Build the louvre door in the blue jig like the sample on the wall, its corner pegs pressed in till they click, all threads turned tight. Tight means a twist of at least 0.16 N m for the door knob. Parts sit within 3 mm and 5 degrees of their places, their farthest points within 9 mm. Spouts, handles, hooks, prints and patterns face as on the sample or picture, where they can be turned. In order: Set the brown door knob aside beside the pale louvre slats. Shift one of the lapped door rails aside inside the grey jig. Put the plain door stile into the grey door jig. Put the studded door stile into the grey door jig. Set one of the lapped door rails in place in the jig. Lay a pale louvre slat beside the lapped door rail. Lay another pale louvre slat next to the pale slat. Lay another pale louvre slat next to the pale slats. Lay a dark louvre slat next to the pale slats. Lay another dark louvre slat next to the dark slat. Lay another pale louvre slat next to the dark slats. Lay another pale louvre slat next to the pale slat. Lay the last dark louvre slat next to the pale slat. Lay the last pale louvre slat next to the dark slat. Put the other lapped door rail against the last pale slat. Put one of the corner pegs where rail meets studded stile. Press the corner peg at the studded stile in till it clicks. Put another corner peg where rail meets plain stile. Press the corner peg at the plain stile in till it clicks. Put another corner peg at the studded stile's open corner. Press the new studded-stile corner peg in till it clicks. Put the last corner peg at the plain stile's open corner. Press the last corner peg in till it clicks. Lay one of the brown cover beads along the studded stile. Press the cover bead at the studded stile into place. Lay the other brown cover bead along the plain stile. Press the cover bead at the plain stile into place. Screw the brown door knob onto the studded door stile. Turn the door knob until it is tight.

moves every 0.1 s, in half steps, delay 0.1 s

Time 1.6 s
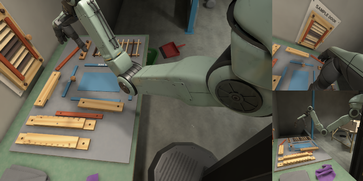C554 R420608396500600500415500552115t519487648i527625649m505626650r484626645e485620351

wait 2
Ri501500500m501500500r500488501
Ri502500500m502500500r500451492
Ri503500500m502500500r502430465
Rm502500500r503440438
Rr504472444
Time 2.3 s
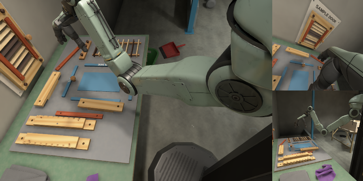C554 R420608396500600500415500552115t519487648i530625649m507626650r484563625e485620351

Rr501494469
hold
Ri500499500
R494510503500498500500t500504501i500494501m500496500
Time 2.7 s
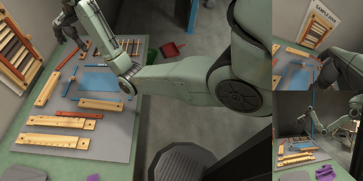C554 R420608396500600500415500552115t519487647i530625649m508626650r486548580e485620351

R486524505500494500500t500507501i500491501m500493500
R473542508500490500500t500510501i500489500m500490500
R465558512501486501500t500510500i500489500m500489500
R458570516501484501500t500510500i500490500m500489500
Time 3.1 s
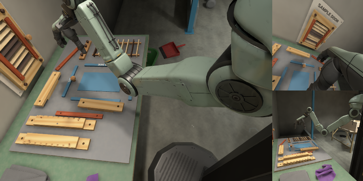C554 R415614398500600500412500547100t520496649i530613650m508617650r486548580e486622350

R454574517500482503500t500510500i500490500m500489500
R452576516500480503500t500511500i500489500m500489500
R452578516501480504500t500512500i501489500m500489500
R451578517501482504500t500511500i501489500m500489500
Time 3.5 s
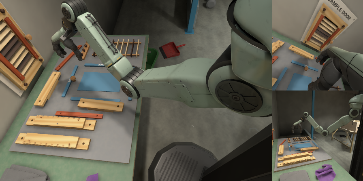C554 R405631401500600500406500534074t520509649i530600650m508603650r486548580e487623349

R451578517503482503500t500510500i500489500m500489500
R452578516503482503500t500510500i500495500m500489500
R455580516501482504500t500509500i500495500m500495500
R461578516501484504500t500502500i500497500m500495500
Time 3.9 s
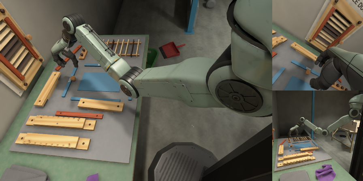C554 R395648405499600500402499520049t520521649i531589650m508589650r486548580e486621350

R468574512503488503500t500503500
R480562507503492503500t500502499i500498499r500500499
R488546505501496501500t501513498i499493499m500494499r500500497
R494528503t500502500i500500501m501500500r500500499
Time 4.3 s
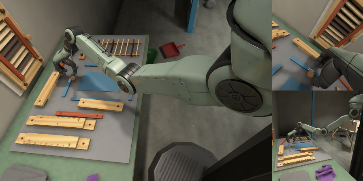C554 R389663407498600500401498512041t520526648i531585650m508586650r486548580e484618352

Rt500505500i500498500m500497499
Rt499495501i500503500m500503500r500500502
Rr500500501
hold
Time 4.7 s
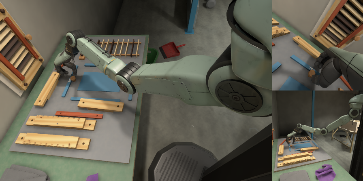C554 R388665407497600500401497512036t520529648i530584650m508584649r486548579e484618352

R501512499
R503530497
R501538499
R500536500
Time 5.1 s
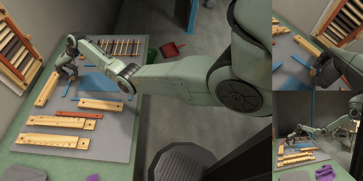C554 R388670407497600500401497512040t519527649i530585650m508586649r486548580e485619351

R500524500501498501500
hold
R500500500
hold
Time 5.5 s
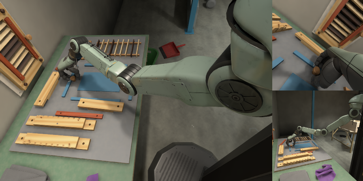C554 R388674407497600501401497511040t519527649i530585650m508586649r486548580e485620351

Rt500501500i500501500
Rt500504500i500497500m500497500
Rt500505500i500496500m500496500
Rt500505500m500496500
Rt500504500i500496500m500496500
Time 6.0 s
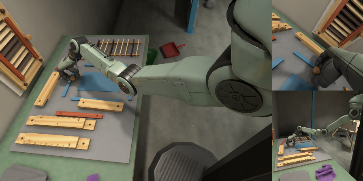C554 R388674407497600501401497511033t519531649i530582650m508583649r486548580e485620351

Rt500504500i500496500m500496500
Rt500504500i500496500m500496500
Rt500504500i500496500m500496500
Rt500499500i500501500m500496500
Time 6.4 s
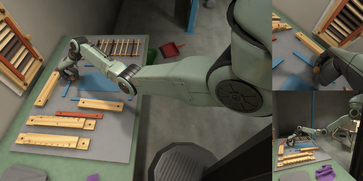C554 R388674407497600501401497511025t519535649i530578650m508578649r486548580e485620351

Rm500496500
Rt500504499i500498500m500499500
Rt501512497i500494499m500498499r500500497
Rr500500496
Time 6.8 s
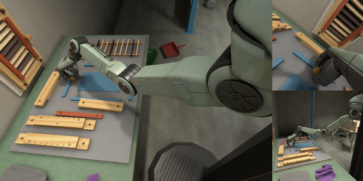C554 R388674407497600501401497511024t520534649i531578650m508576650r486548580e485620351

R500484500t501509498i500496499
R500460500t501509498i499495499m500496498r500500497
R512436508t501511498m500495498r500500497
R534424517t501511497i499494498r500500497
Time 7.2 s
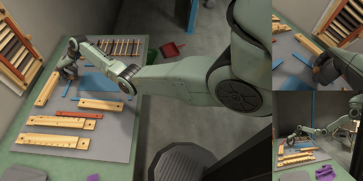C554 R388668407497600501401497511022t520536648i531578650m508577650r486548575e485620351

R562436530t501512497i499493498m500495498r500501497
R585466544t501514496i499492498m500494498r500501497
R601488552t501515496i499491498m500493498r500501497
R606496555m499493497r500501497
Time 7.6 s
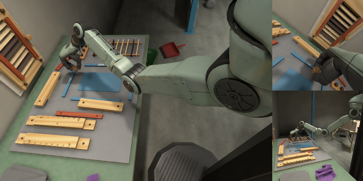C554 R403657415496600501401496511021t519537648i531577650m508576649r486549571e494624355

R605500554
R605500554t502516495r500501498
R605500554
R606500555
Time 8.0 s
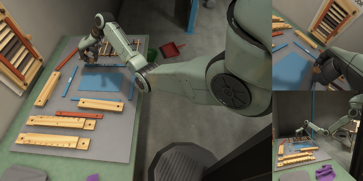C554 R426656426496600501401496511020t519537648i531577650m507576649r486551568e505627360

R605502554
R603506552
R591524547
R573550539
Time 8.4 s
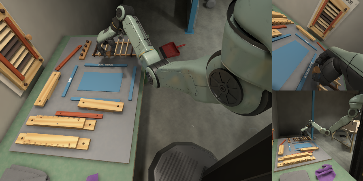C554 R449657438496600501401496511020t519537648i531577650m507576649r486551568e516627365

R547562525
R518558508
R501540499
R499516499
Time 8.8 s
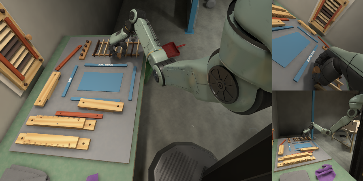C554 R457670443497600500401497511020t519537648i531577650m507576649r486551568e519629365

hold
hold
R500502500
R500508500499500501500
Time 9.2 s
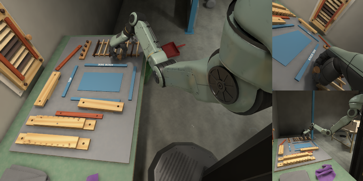C554 R457670443497600501401497511020t519537648i531577650m507576649r486551568e519629365

R501514501497502503500
R501514501
R503510500t502515496i498491497r500501500
R501508499
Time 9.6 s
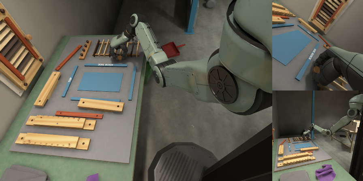C554 R457673443496600499401496512020t519537648i531577650m507576649r486551568e520629365

hold
R500502500
hold
hold
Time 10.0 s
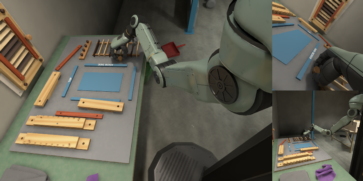C554 R458674443496600499401496512020t519537648i531577650m507576649r486552568e520629365

Rt502512497i499493498m500495499
Rt501504499i499498499m500498499
Rt500499500i500501500m500501500
hold
Rt500499500i500501500m500501500
